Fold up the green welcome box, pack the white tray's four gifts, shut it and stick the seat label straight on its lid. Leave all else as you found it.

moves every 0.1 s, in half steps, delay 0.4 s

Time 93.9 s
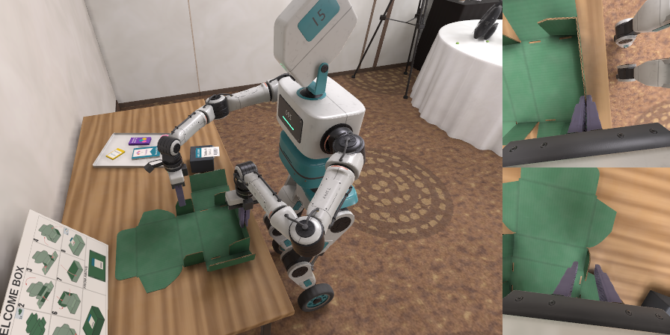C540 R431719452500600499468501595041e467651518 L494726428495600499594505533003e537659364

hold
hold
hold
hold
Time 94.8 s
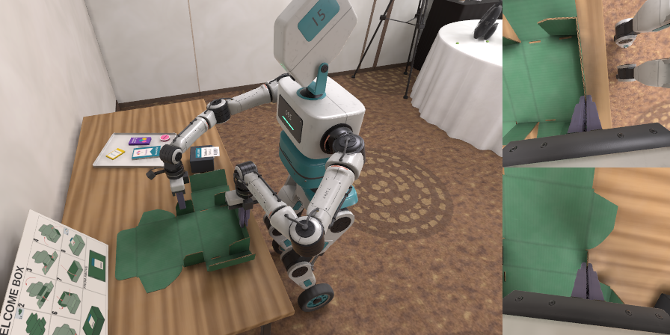C540 R431727452500600499471501596002e468655517 L494726428495600499594505533003e537659364

R525496508493500519500
R530496508493500519500
R532496507493498519500
R536496504493496519500
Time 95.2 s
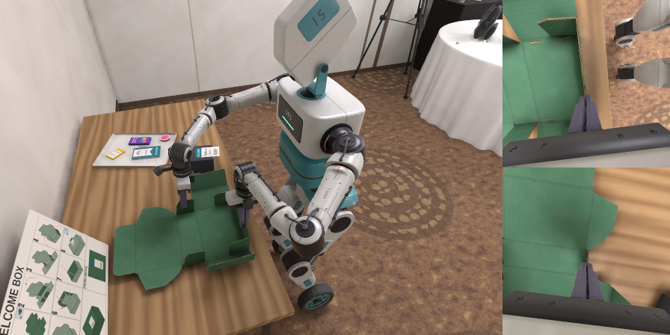C540 R433726452488599496471500596002e465654524 L494726428495600499594505533003e537659364

R539498506493496514500
R543502503494496508500
R544506501497496501500
R544508501 L496514498499496502500
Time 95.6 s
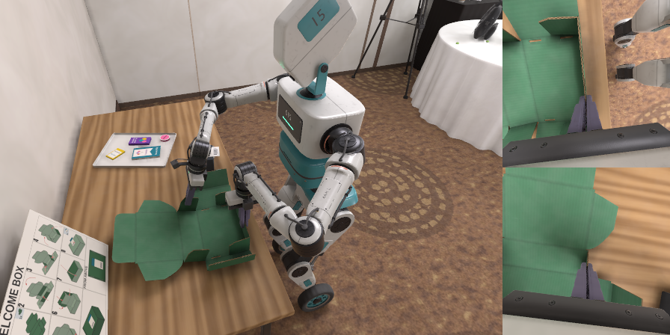C540 R437724454468594491472500596002e464654534 L494726428496600500594504533004e537659364

hold
R522508495
R518508495500494491500
hold
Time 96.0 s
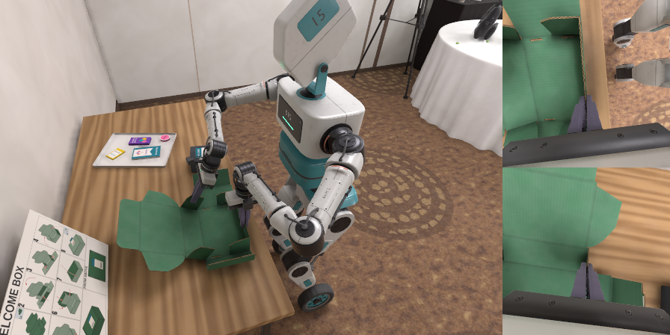C540 R442723456457590489473499596003e463655538 L494726428497600500594503533004e537659364

R520508496
R529508500500498491500e499496502
R539508506500500491500
R545512508502500492500
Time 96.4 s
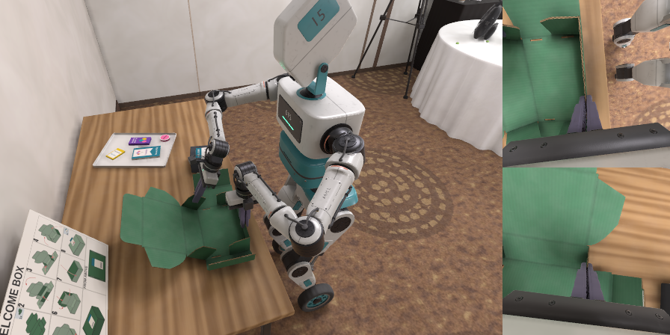C540 R443723457458590488473500596002e463655538 L494726428496600500594504533004e537659364

R547518505 L494514499
R545524504501496489500
R541528502502496487500
R539532503502496486500
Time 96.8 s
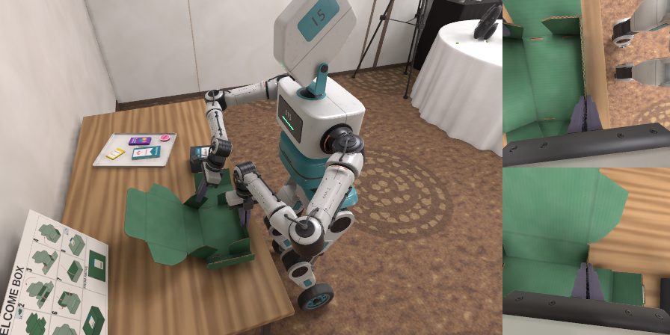C540 R447723458457590489475500597003e463654539 L495726428497600500594503533004e537659364

R535536501502494486500
R529538500502496487500
R522536500502496487500
R515530496
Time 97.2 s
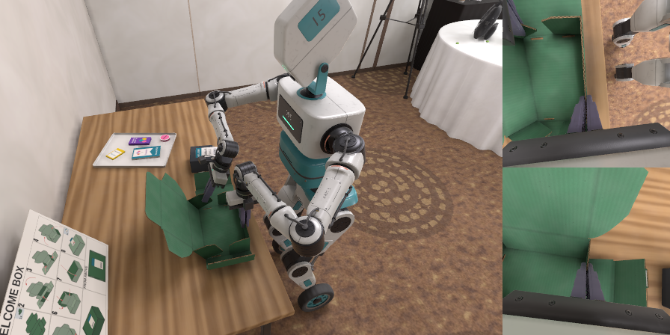C540 R453726460459591490476500597002e464656539 L495726428497600499594503533004e537659364

R509522495
hold
hold
R504514497501496494527
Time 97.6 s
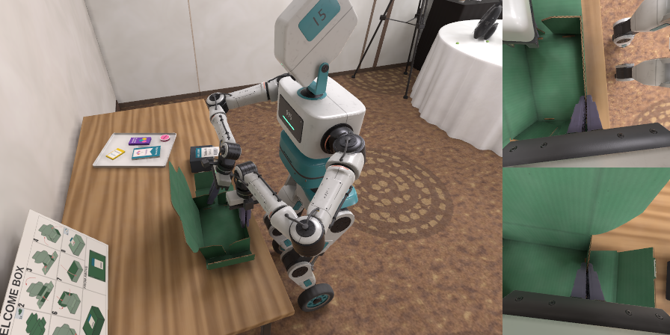C540 R457730461463592490475500597003e464659539 L495726428497600499594503533004e537659364

R502508496502496492532
R498490495502492486500
R496466494506488478538
R487440496511484477500e491456496
R486432498512480475508e492452494
R488450497510474480500
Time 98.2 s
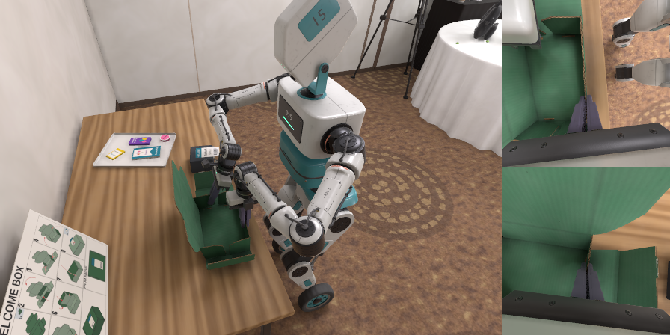C540 R458730461463593491475500597003e464659539 L495726428497600499594503533004e537659364

R488474497508468488504
R490486497506466492500
R490488497506466492504
R490490497508466493500
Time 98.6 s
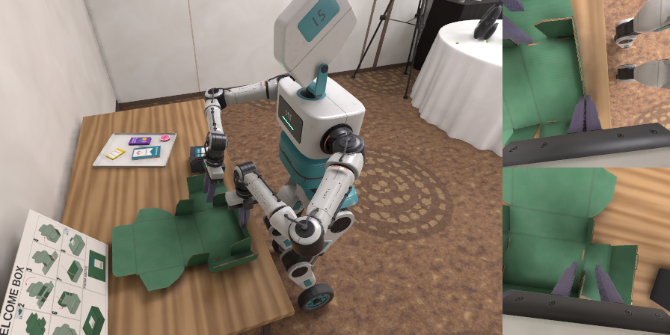C540 R456719460481598494464499593044e463651539 L494727428495600499594505534002e537659365

R490490497508466493504
R489490499505466494500
R489490499505466494504
R490490497507466495500
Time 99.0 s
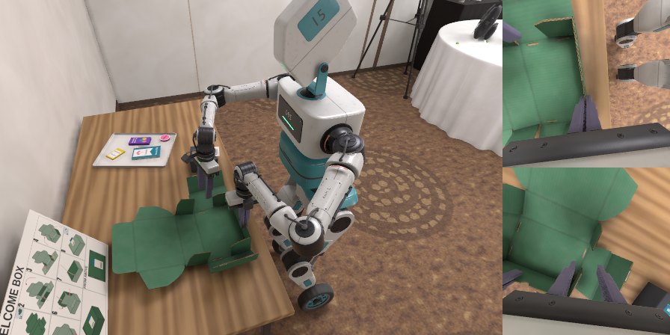C540 R454714459490599495441498581052e462648537 L494727428495600499594505535002e537659365

R490492497507466495505
R490498497504464495500
R491502500502464496504e500492496
R491506500501466498500
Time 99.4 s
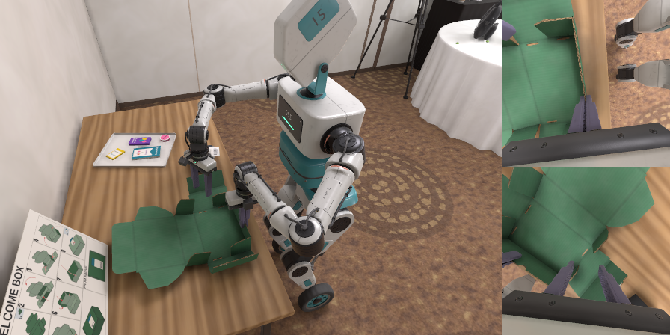C540 R452712459496600498422498562060e462647535 L494727428495600499594505535002e537659364

R492506498500466500504
R493508497500464500500
R492508498501464498505
R492506498503466499500
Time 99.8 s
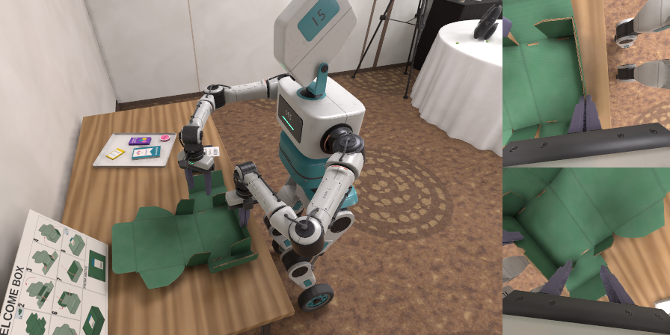C540 R450711459500600501408500538069e463645532 L494727428495600499594505535002e537659365

R492506498503466499504
R490506497501464498500
R492506498501466498503
R494506499500472500500
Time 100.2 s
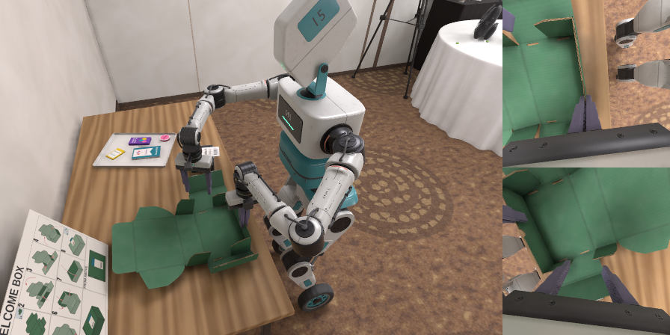C540 R449712458500600502401500512078e463645531 L494727428495600499594505535002e537659365

R494506499500478500500
R496504498500488500500
R499502497500496500500
hold
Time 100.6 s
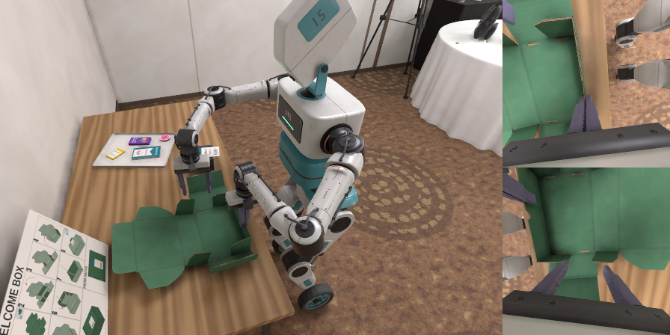C540 R447713458501600503401501485085e463646529 L494727428495600499594505535002e537659365

hold
R481500489498496499510
R462500477497492501525
R450506469497490501500
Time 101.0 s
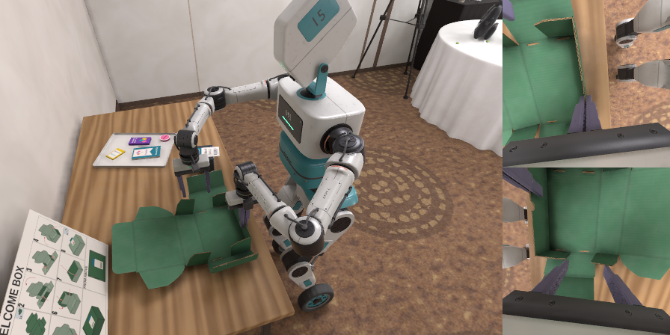C540 R446714458500600503403501474085e463646529 L494727428495600499594505535002e537659365

R449518469496488500500
R468546478e510514469
R491564491499498502490
R508546502
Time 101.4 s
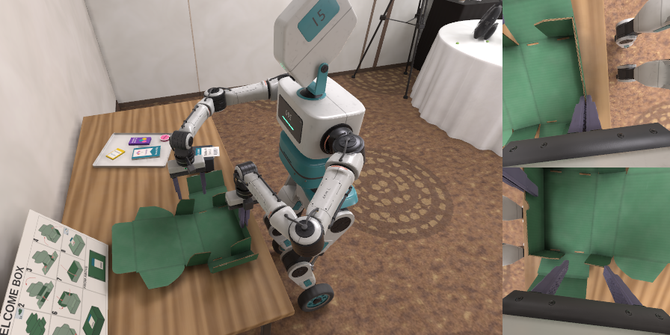C540 R441714455500600502404501470089e464646526 L494727428495600499594505535002e537659365

R516518508499500502485
R515502510
R514496511500500500485
R518492513
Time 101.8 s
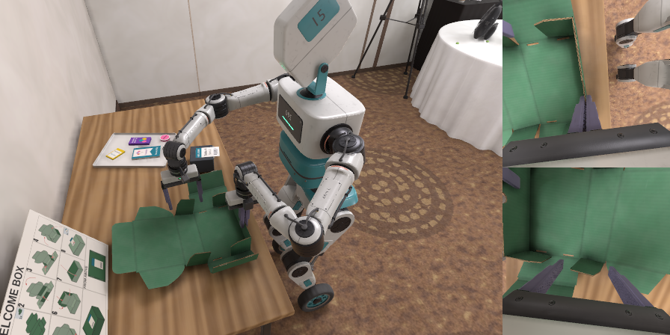C540 R436723451500600501406501466110e466649519 L494727428495600499594505535002e537659365

R519490516501500498495
R522490515
R524492514502500496492
R523492511
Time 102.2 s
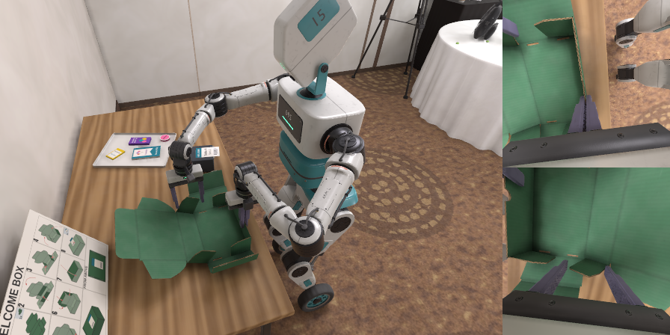C540 R439723453499600500406499466091e465650523 L494727428495600499594505535002e537659365

R522494510
R513496506
hold
hold
